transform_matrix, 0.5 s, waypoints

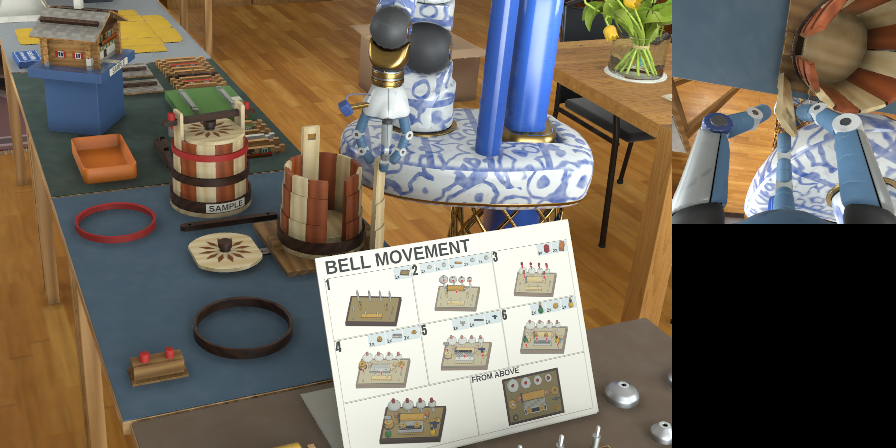R 163 266 215, 0 1 -100, 0 -100 -1, 34, tips 0 -26 147, 22 12 147, -22 13 146. Base. Camera 341 1925 899, -5 -89 -44, -100 4 4
matrix: 1.000 0.001 -0.003 0.163 0.001 -1.000 0.008 0.266 -0.003 -0.008 -1.000 0.215; gripper: 0.034; thumb: 0.000 -0.026 0.147; index: 0.022 0.012 0.147; middle: -0.022 0.013 0.146
base: 0.000 0.000 0.000

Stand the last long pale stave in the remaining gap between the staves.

matrix: 1.000 0.001 -0.002 0.163 0.001 -1.000 0.009 0.266 -0.002 -0.009 -1.000 0.214; gripper: 0.010; thumb: 0.000 -0.012 0.147; index: 0.010 0.006 0.147; middle: -0.011 0.007 0.146
